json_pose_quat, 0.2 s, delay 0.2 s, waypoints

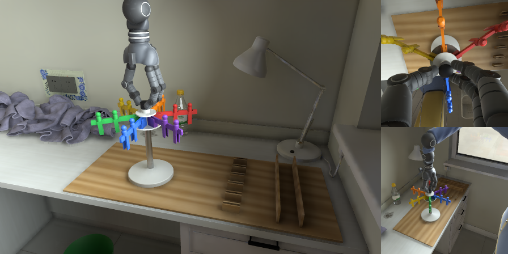R 685 -265 286, 0 1 -100, -17 -99 -1, 22, tips 0 -23 176, 15 22 178, -15 21 177. Base. Camera -56 -615 558, 88 24 -41, 25 -97 -1
{"arm": {"position": [0.685, -0.265, 0.286], "rotation": [0.003, -0.996, 0.085, 0.000], "gripper": 0.022, "thumb": [0.000, -0.023, 0.176], "index": [0.015, 0.022, 0.178], "middle": [-0.015, 0.021, 0.177]}, "base": [0.000, 0.000, 0.000]}

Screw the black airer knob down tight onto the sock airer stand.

{"arm": {"rotation": [-0.001, -0.955, 0.298, -0.001], "gripper": 0.008, "thumb": [0.000, -0.013, 0.172], "index": [0.015, 0.013, 0.175], "middle": [-0.015, 0.014, 0.175]}}
